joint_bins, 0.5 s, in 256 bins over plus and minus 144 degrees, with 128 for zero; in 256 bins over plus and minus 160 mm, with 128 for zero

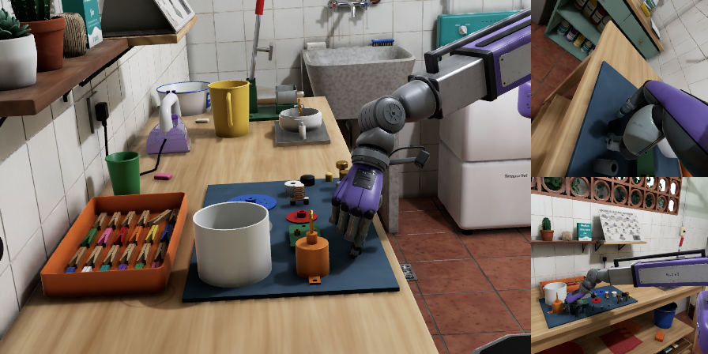R joints 1 78 98 24 -45 -58, 716 49 24, 14 -16 -98, 74 67 0, 13, tips 15 25 122, 15 70 123, 7 36 87, -9 31 79, -18 32 70. Torso joints 687. Base. Camera 1371 894 513, -47 -82 -32, -86 51 -6

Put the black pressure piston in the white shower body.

128 128 128 128 128 128 15 129 132 128 129 122 127 128 128 128 128 128 128 128 128 128 128 128 128 128
